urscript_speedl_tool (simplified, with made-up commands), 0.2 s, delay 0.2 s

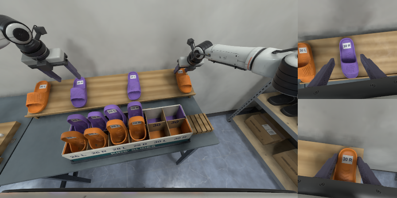R 211 438 612, -9 82 57, 99 0 16, 64. L -408 356 442, -6 94 34, 98 -1 21, 83. Base. Head 0 50. Camera 552, 0 77 64, 100 0 0

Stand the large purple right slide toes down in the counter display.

right: speedl(in_tool([0.022, 0.000, -0.161, -0.01, -0.44, 0.00]), a=5)
right: rq_move(129)
left: speedl(in_tool([0.000, 0.000, 0.000, 0.00, 0.00, 0.00]), a=5)
left: rq_move(89)
set_base([0.000, 0.000, 0.00])
set_head([0.00, 0.00])
